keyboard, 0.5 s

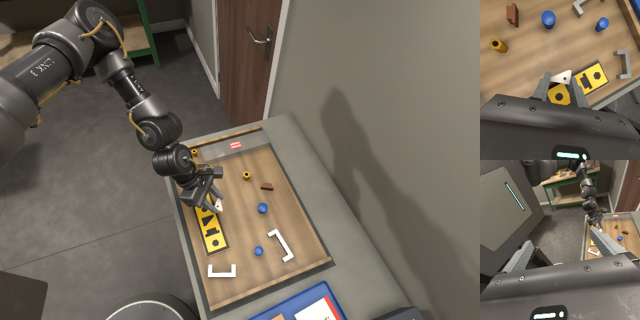R -4 333 -124, -62 34 71, 77 5 64, 110. L -42 725 306, 48 86 -15, -32 1 -95, 35. Camera 799, 3 85 53, 100 -4 0

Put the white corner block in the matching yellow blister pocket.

L> a11 f3 s10 e21 x35
